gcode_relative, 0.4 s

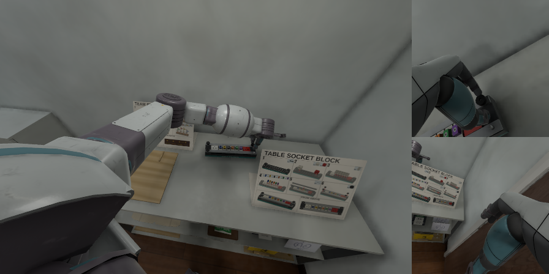R 151 -498 588, 0 0 -100, 100 0 0, 119, tips 21 -14 152, 30 130 154, 6 130 154. L 798 130 76, -3 -1 -100, -86 -50 3, 19, tips 21 -32 153, 22 -89 155, 9 -55 92. Base. Head 34 44. Camera 125 46 730, 59 40 -70, 56 -83 0

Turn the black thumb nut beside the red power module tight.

T2 G91 G1 X-26.1 Y-20.8 Z0.7 A0.0 B0.0 C0.0 S15.5
T2 M100 (index) 0.5 3.3 -0.2
M100 (base) 0.0 0.0 -0.1
